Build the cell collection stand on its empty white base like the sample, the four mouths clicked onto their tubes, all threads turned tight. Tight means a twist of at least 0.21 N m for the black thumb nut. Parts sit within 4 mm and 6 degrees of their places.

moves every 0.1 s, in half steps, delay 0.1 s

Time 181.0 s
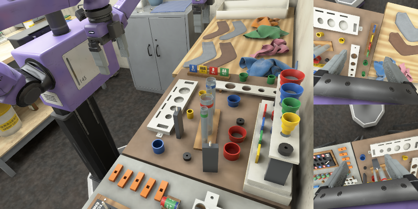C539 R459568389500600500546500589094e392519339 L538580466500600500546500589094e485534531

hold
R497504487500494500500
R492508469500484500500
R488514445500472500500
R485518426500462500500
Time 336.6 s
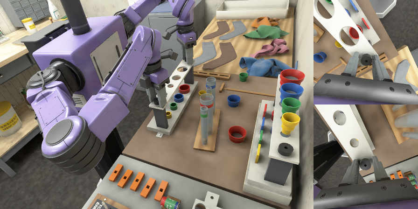C539 R485609389500600500579500439037e450570314 L519610455500600500463500593037e502550537

R498500499500386500500 L498500499500386500500e480444489
R500500500500406500500 L498500499500406500500e458396470
R500502500500418500500 L498500499500418500500e433354447
R500500500500436500500 L501498502501434498500e429362442
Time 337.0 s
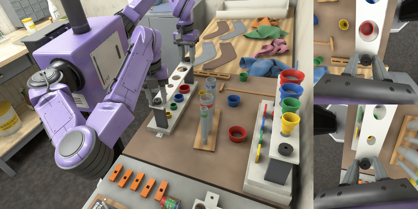C539 R485609389500600500600500503037e452578316 L519610455499600500413500549037e499542536

R498500499500460500500 L503496503501458498500
hold
hold
hold
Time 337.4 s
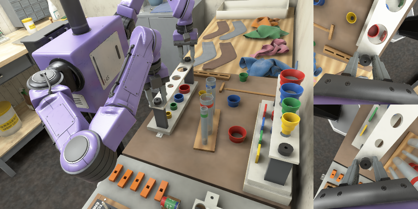C539 R485609389500600500595500531037e452581317 L519610455500600500402500522037e490525528

hold
R501500498500500500478 L498500499500500500478
hold
R500500500 L500500500
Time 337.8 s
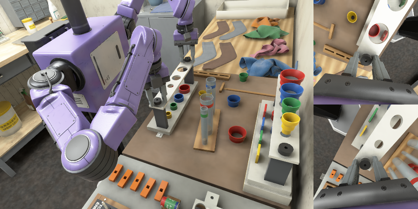C539 R485610389500600500595500531037e452581317 L519610455500600500402500521027e490525528

hold
R500500500500508500500 L500500500500508500500
R500500500500546500500 L500500500500546500500
R500500500500590500500 L500500500500590500500e519536522
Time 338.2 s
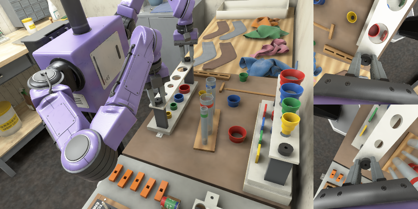C539 R485610389500600500596500529027e452581317 L519610455500600500403500523027e490525528

R500500500500624500500 L500500500500624500500
R500500500500640500500e487448488 L502500501499638502500e530556529
R500500500500644500500 L502500501499642502500
R500500500500644500500 L500500500500644500500e527554524
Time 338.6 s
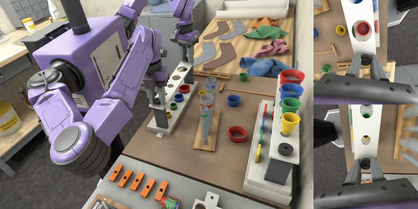C539 R485610389500600500593500464027e451574315 L519610455500600500437500578027e493531532

R500500500500644500500 L500500500500644500500
R500500500500644500500e488454497 L500500500500646500500
R500500500501644498500 L500500500500646500500
R500500500502646499500 L500500500500646500500e517544513
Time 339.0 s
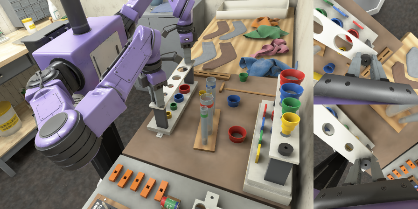C539 R485610389499600500538500408027e449565314 L519610455500600500514500599027e497539535

R500500500502646499500 L500500500500644500500
R502500501502646499500e484450504 L502500501500644500500
R502500501500644500500 L502500501499644502500
R502500501500644500500e488454507 L502500501499646502500e512534507
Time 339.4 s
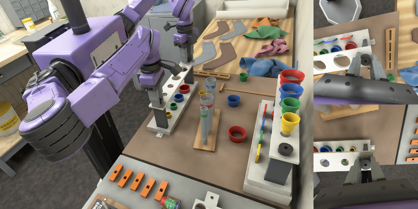C539 R485610389500600500459500409027e447557314 L519610455500600501581500558027e500545536

R502500501501644498500 L501500498500646500500
R502500501501646498500e485456508 L501500498498646499500
R502500501501646498500 L501500498498644499500
R502500501501646498500e484454512 L500498500498644499500
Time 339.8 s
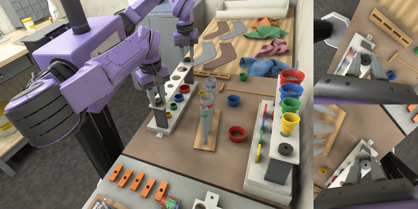C539 R485610389499600500405499468027e445549316 L519610455500600501598500480027e502550537

R502500501501644498500 L500498500500646500500
R502500501501644498500e483452516 L501500498500646500500e510530503
R501500498501644498500 L501500498500646500500
R502500499501640498500e484450523 L501500498500640500500
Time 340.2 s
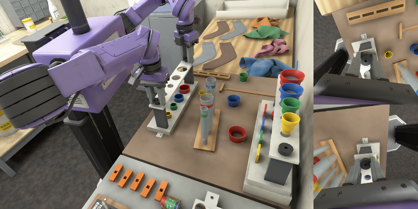C539 R485610389500600500411500546027e442541318 L519610456500600501553501415027e503554538

R502500499501616498500 L501500498498616499500
R501500498500586500500 L501500498498584499500
R501500498498554499500 L500500500498554499500
R500500500500488500500 L500500500500488500500
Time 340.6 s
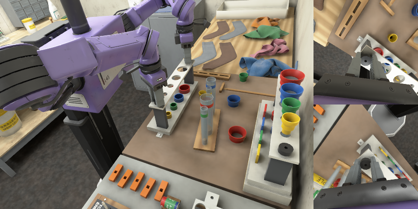C539 R485610389500600500455500589027e440534322 L519610455500600500494500400027e504557538

hold
hold
hold
hold
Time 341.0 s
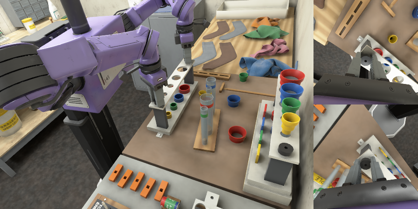C539 R485610389500600500448500586027e439533322 L519610455500600501502501400027e504557538

R500500500500510500500 L500500500500510500500
R500500500500522500500e498498499 L500500500500524500500
R500500500500534500500 L500500500500534500500
R500500500500538500500 L500500500500540500500
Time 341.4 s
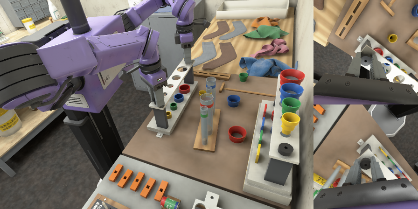C539 R485610389500600500453500588027e439533322 L519610455500600500496500400027e504557538

R500500500500540500500 L500500500500540500500
R500500500500538500500 L500500500500538500500
R500500500500530500500 L500500500500528500500
hold
